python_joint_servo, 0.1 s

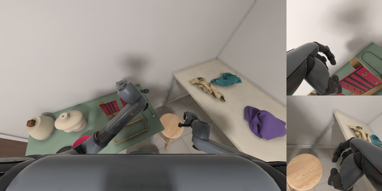R joints -19 69 -44 126 -14 -56 94, 356 -295 908, -1 0 -100, 95 -31 0, 5, tips 17 31 107, 25 61 109, 6 44 75, -13 40 67. L joints 8 13 -44 121 -31 -102 58, 475 112 1088, 12 15 -98, -91 -38 -17, 14, tips 17 -25 108, 26 -67 109, 6 -44 74, -13 -40 66. Torso joints 832. Head 0 56. Camera 121 0 1575, 56 0 -83, 0 -100 0
right.servo_j([-0.332, 1.203, -0.764, 2.195, -0.239, -0.972, 1.645])
right.gripper.move(0.005)
right.move_thumb(0.017, 0.031, 0.107)
right.move_index(0.025, 0.061, 0.109)
right.move_middle(0.006, 0.044, 0.075)
right.move_ring(-0.013, 0.040, 0.067)
left.servo_j([0.139, 0.230, -0.769, 2.115, -0.550, -1.789, 1.012])
left.gripper.move(0.014)
left.move_thumb(0.017, -0.025, 0.108)
left.move_index(0.026, -0.067, 0.109)
left.move_middle(0.006, -0.044, 0.074)
left.move_ring(-0.013, -0.040, 0.066)
torso.move(0.832)
head.move(-0.001, 0.972)

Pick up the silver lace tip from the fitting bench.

right.servo_j([-0.331, 1.201, -0.765, 2.193, -0.240, -0.972, 1.645])
right.move_thumb(0.017, 0.031, 0.108)
right.move_middle(0.006, 0.044, 0.076)
right.move_ring(-0.013, 0.041, 0.067)
left.servo_j([0.162, 0.288, -0.800, 2.164, -0.504, -1.778, 0.895])
left.move_thumb(0.018, -0.026, 0.107)
left.move_index(0.026, -0.068, 0.109)
left.move_middle(0.006, -0.044, 0.075)
